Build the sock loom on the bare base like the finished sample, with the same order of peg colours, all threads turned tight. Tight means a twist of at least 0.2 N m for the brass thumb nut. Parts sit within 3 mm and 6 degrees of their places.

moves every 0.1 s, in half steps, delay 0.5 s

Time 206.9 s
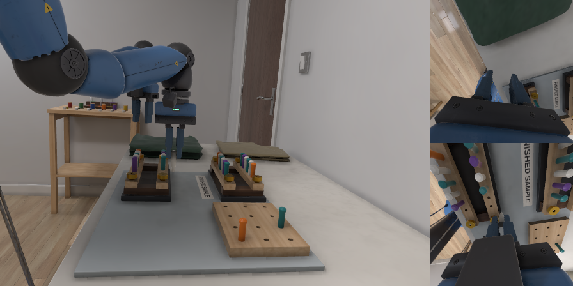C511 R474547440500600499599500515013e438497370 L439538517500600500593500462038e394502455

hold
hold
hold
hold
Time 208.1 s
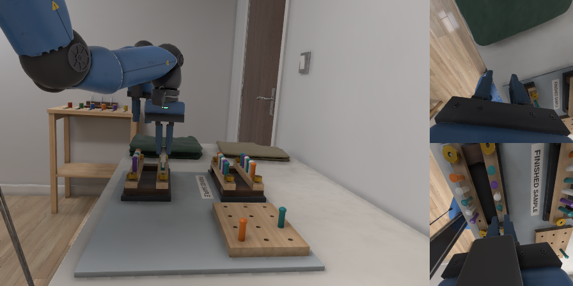C511 R469548445500600500599500515013e438496372 L439538517500600500593500462038e394502455

R500514500
R500510500
R500506500
hold
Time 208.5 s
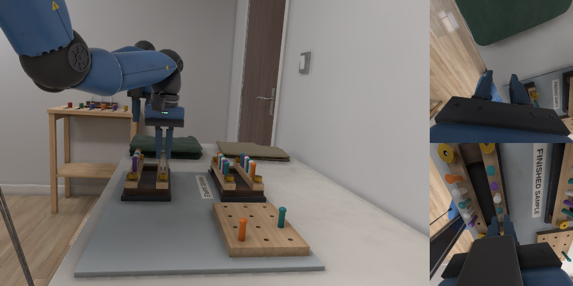C511 R469552445500600500599500515013e438496372 L439538517500600500593500462038e394502455

hold
R500498500500500500515
hold
hold
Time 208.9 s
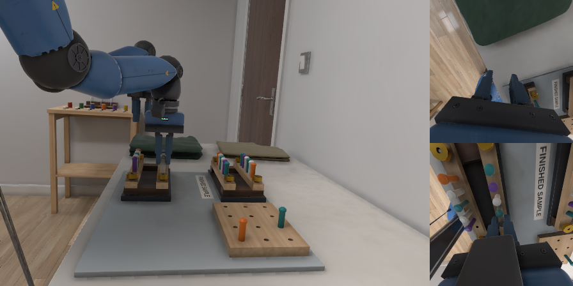C511 R469555445500600500599500515013e438496372 L439538517500600500593500462038e394502455

hold
hold
hold
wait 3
R498490499
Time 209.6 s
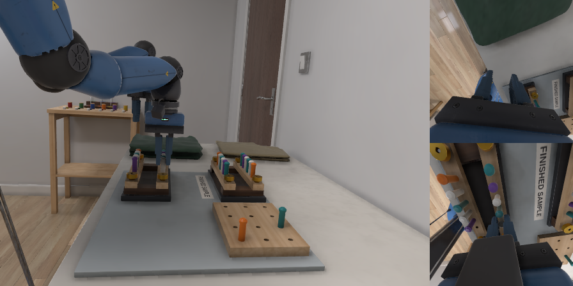C511 R469555445500600500599500515021e438496372 L439538517500600500593500462038e394502455

R499480497
R501468498
R506462494
R527472479
R551488459
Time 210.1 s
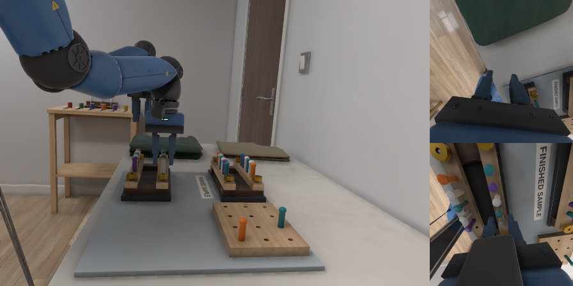C511 R469554445500600500599500515028e438496372 L439538517500600500593500462038e394502455

R574496437
R592500423
R598500417
R598500417
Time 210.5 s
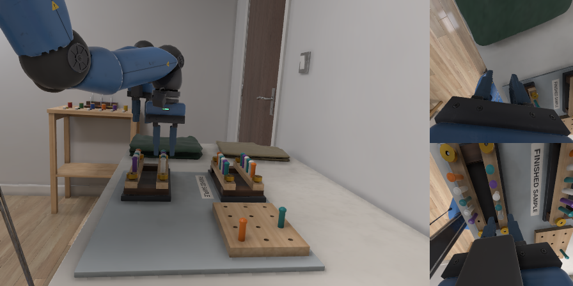C511 R471547444500600500599500515028e438496372 L439538517500600500593500462038e394502455

R600500418
R600500418
R601500416
R601500416
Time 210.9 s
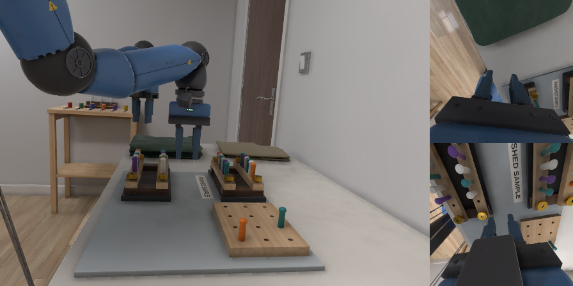C511 R488547430500600500599500515028e442498365 L439538517500600500593500462038e394502455

R596504420
R587512427
R568522443
R547530461
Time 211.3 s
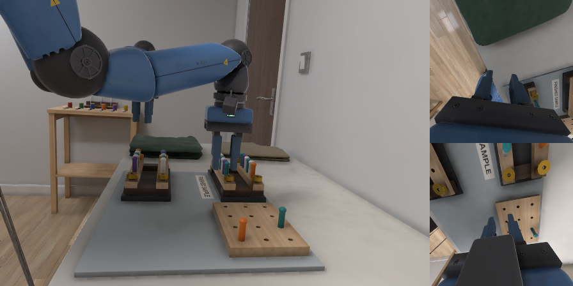C511 R510547411500600500599500515028e450498359 L439538517500600500593500462038e394502455

R527534479
R512538491
R504536498
R500530500
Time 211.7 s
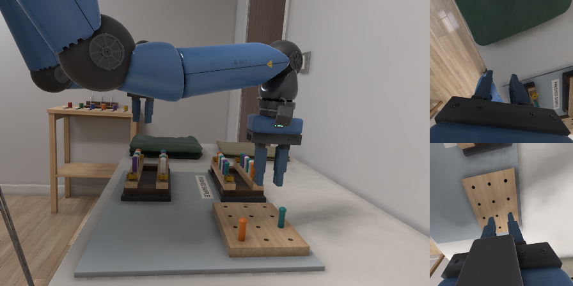C511 R532550393499600500599501515028e462494354 L440538517500600500593500462038e394502455

R500522500
R500514500
R500508500
hold
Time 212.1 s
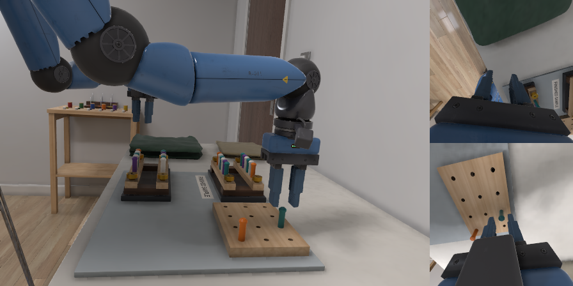C511 R536557390500600500599500515028e465493353 L439538517500600500593500462038e394502455

hold
hold
hold
R498500499500500500471
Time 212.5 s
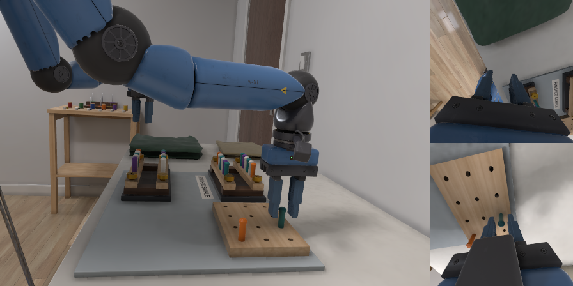C511 R536562390500600500599500515028e465492353 L439538517500600500593500462038e394502455

hold
hold
hold
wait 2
R500496500
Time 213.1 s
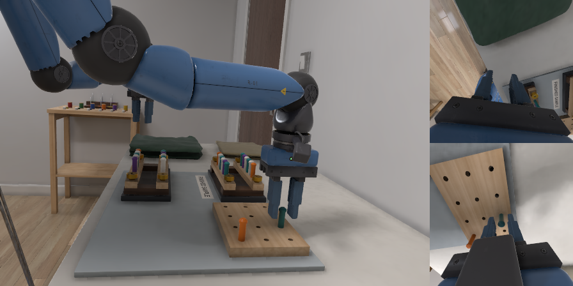C511 R536562389500600500599500515027e465492353 L439538517500600500593500462038e394502455

R500490500
R497480501
R497468501
R486460508
R463456522
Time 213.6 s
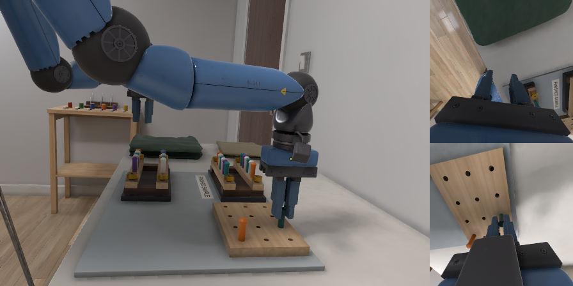C511 R536562389500600500599500515013e465493353 L439538517500600500593500462038e394502455

R435458537
R408458551
R391464560
R387474562
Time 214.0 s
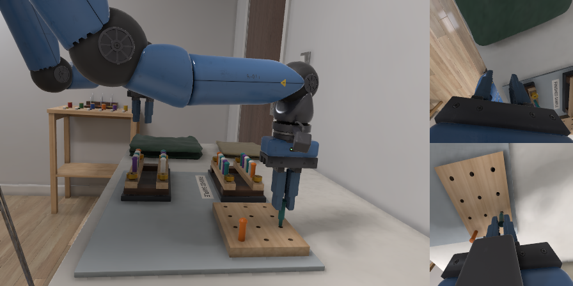C511 R534555390500600500599500515013e463494353 L440538517500600500593500462038e394502455

R387484562
R386492564
R386498564
R387500565
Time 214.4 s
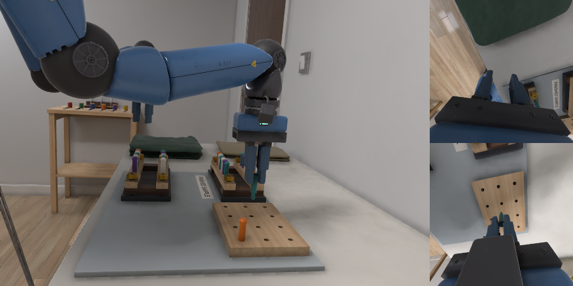C511 R519547399501600500599499515013e455498354 L440538517500600500593500462038e394502455

R387500565
R386500564
R390502561
R399506558
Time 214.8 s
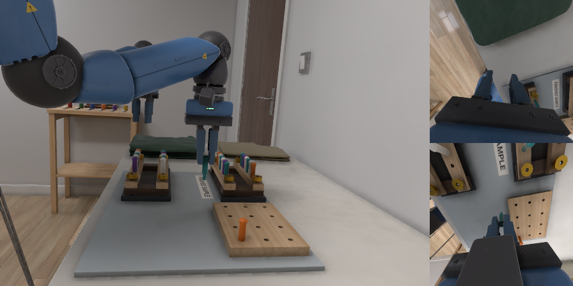C511 R494544413501600500599499515013e443502355 L439538517500600500593500462038e394502455

R420512547
R445518532
R468516518502500501500
R485510509
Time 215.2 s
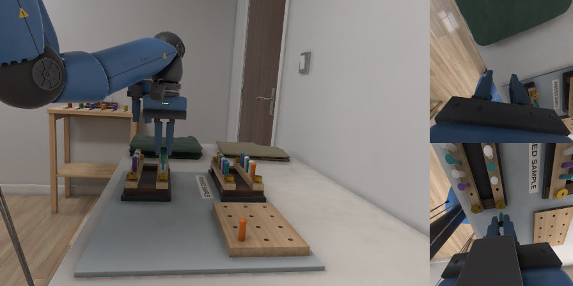C511 R466544429501600499599499515013e433503358 L439538517500600500593500462038e394502455

hold
R497500501
hold
R500500500
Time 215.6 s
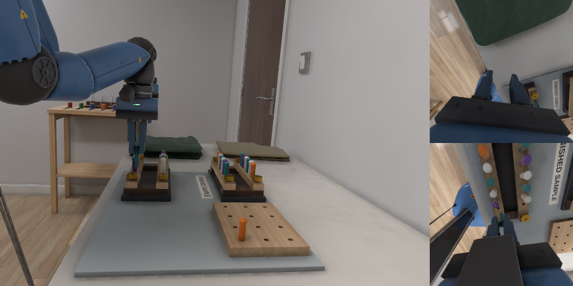C511 R454547436500600500599500515013e430502361 L439538517500600500593500462038e394502455

hold
hold
hold
hold
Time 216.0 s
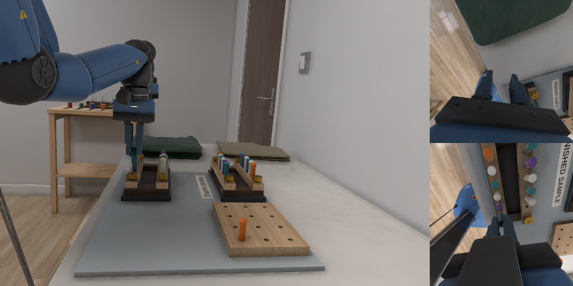C511 R452547437500600500599500515013e429502361 L439538517500600500593500462038e394502455

R500506500
R501514498
R499518497
R498518499
R500518500
R500518500
R500514500
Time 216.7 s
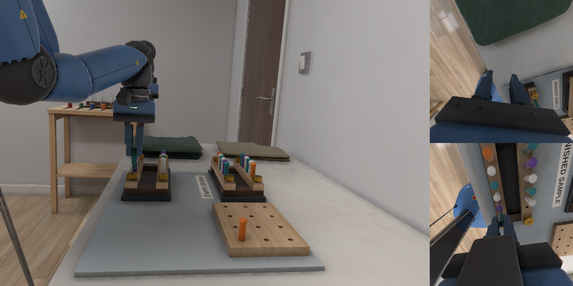C511 R453549437500600500599500515013e429502361 L439538517500600500593500462038e394502455

R500510500
R500506500
hold
hold
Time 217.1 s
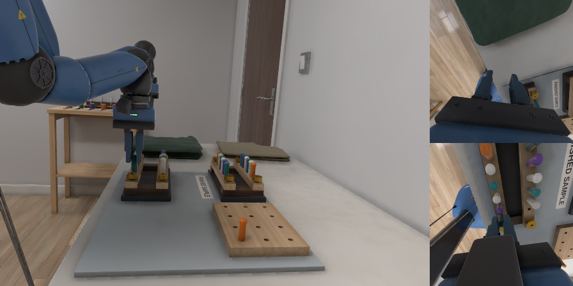C511 R453553437500600500599500515013e429502361 L439538517500600500593500462038e394502455

hold
R500498500500500500515
hold
hold
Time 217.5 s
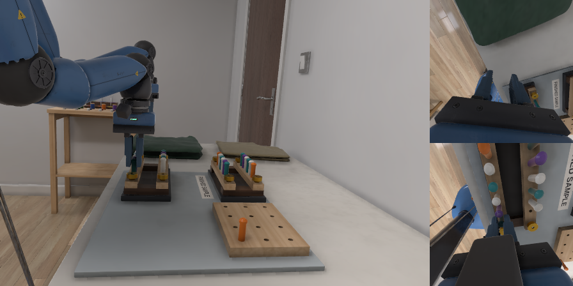C511 R453555437500600500599500515013e429502361 L439538517500600500593500462038e394502455

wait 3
R500494500
R498486499
R501474498
R502464497
R514466485
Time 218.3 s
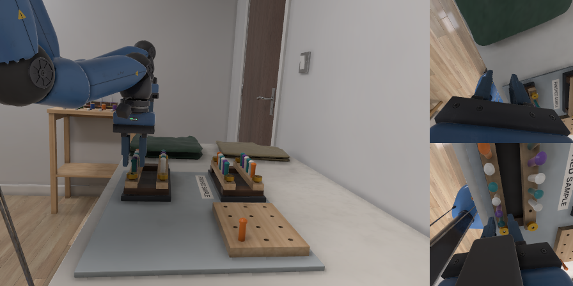C511 R453555437500600500599500515028e429502361 L439538517500600500593500462038e394502455

R533480466
R555494445
R574500426
R584500418
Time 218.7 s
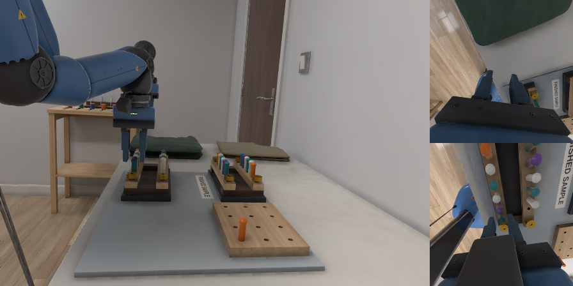C511 R453551437500600500599500515028e429502361 L439538517500600500593500462038e394502455

R585500416
R585500416
R585500416
R585500416
